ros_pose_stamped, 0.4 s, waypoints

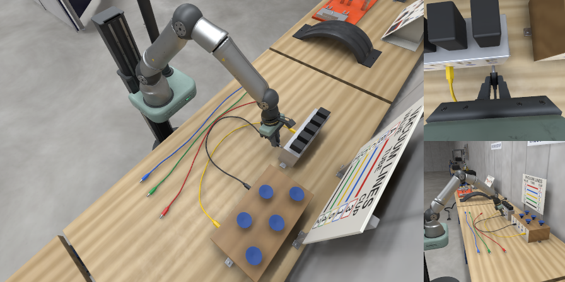R 675 129 62, 38 0 -93, 0 -100 0, 16. Base. Camera 793 -344 822, -37 34 -86, 74 67 -6
pose: {position: {x: 0.6749, y: 0.1290, z: 0.0621}, orientation: {x: 0.981, y: -0.001, z: 0.193, w: 0.000}}
gripper: {position: 0.0155}
base: {forward: 0.0000, left: 0.0000, turn_left: 0.000}

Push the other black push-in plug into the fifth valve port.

pose: {position: {x: 0.6848, y: 0.1286, z: 0.0620}, orientation: {x: 0.981, y: -0.001, z: 0.193, w: 0.000}}
gripper: {position: 0.0000}
